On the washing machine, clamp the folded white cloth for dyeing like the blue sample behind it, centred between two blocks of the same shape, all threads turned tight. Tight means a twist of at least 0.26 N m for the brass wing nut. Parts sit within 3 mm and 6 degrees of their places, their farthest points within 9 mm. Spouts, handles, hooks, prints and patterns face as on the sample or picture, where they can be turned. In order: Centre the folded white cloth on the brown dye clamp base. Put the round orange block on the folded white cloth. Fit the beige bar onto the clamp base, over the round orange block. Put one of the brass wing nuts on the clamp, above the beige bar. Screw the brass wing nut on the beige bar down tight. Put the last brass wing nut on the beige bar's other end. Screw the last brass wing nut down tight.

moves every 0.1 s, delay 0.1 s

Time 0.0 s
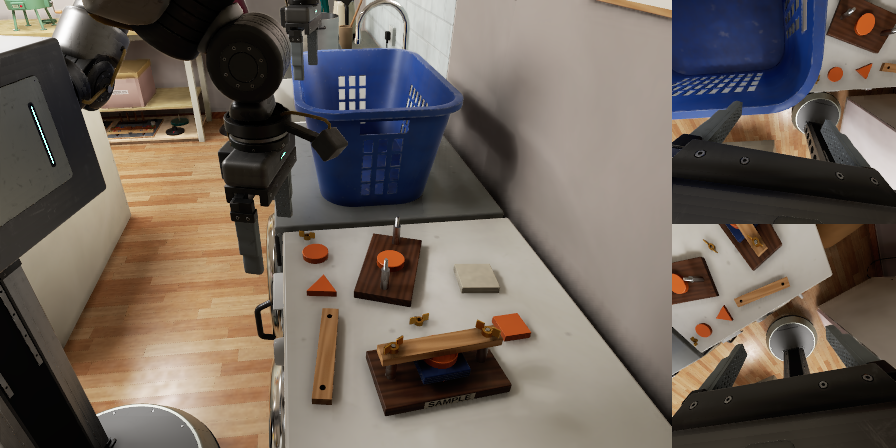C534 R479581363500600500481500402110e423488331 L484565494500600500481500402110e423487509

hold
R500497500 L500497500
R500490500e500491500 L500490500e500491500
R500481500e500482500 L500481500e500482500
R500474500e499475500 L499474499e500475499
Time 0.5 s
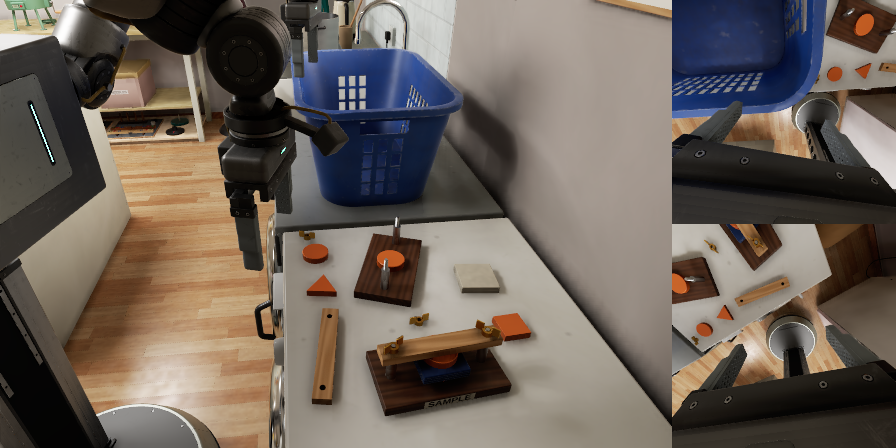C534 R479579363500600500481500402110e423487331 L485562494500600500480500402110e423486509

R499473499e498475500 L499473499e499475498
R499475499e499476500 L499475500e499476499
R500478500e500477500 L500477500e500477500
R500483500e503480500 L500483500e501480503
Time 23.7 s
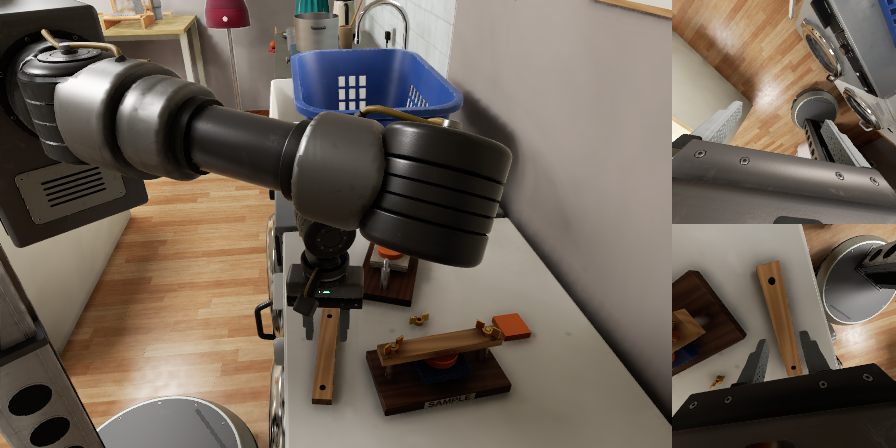C534 R495639376500600500400500506043e519544326 L379548568500600500567500425110e330471528

R499522500
R500519500
R500514500
R500507500
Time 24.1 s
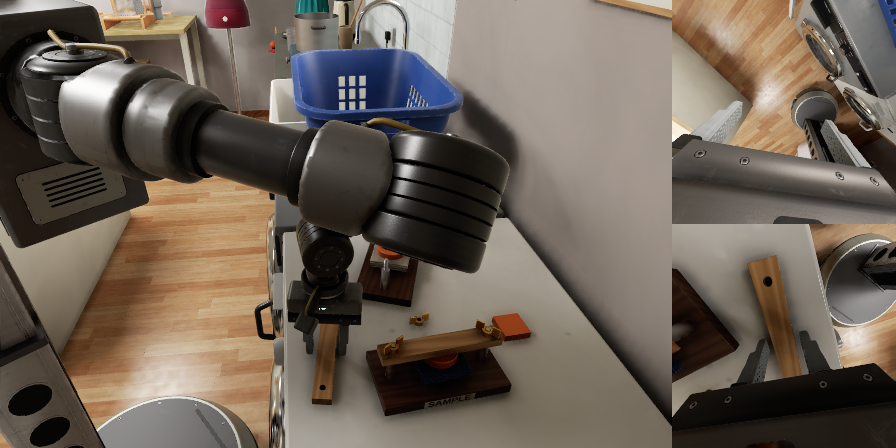C534 R495647376500600500400500506043e519547329 L380548568500600500567500425110e330471528

hold
R500500500
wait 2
R500500500500500500481
hold
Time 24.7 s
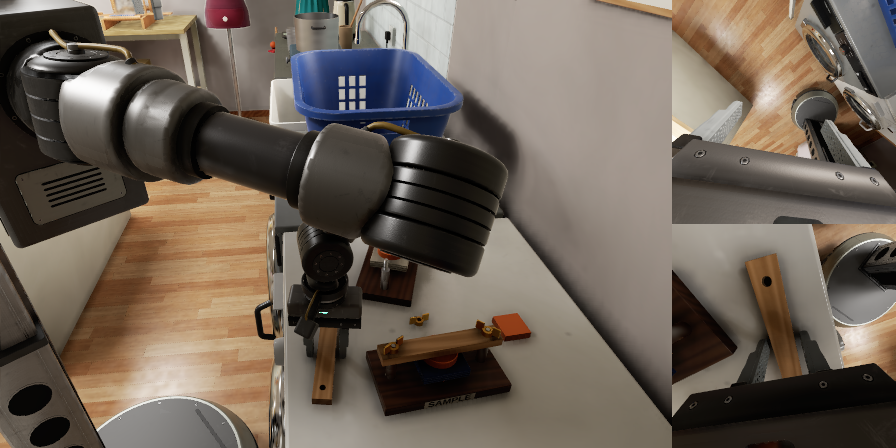C534 R495649376500600500400500506043e519548329 L380548568500600500567500425110e330471528

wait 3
R500499500500500500494
hold
hold
R500500500
hold
hold
R500489500
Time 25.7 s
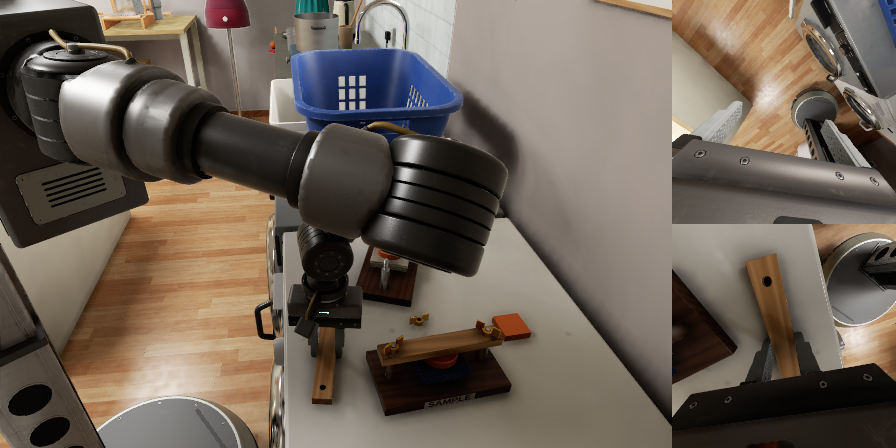C534 R495648376500600500400500506029e519548329 L380548568500600500567500425110e330471528

R501477501500501500500
R504462508500502500500
R509455517500502500500
R518458532500503500500e510473525
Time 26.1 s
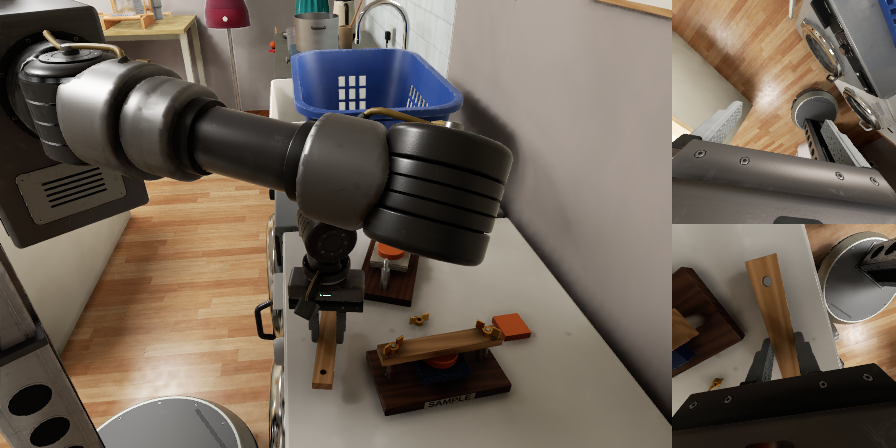C534 R496638378500600500400500508029e519544328 L380548567500600500567500425110e330471528

R526468544499504500500e514476540
R532478554499505500500e516479547
R533485556500505500500e512484549
R532488557501505500500
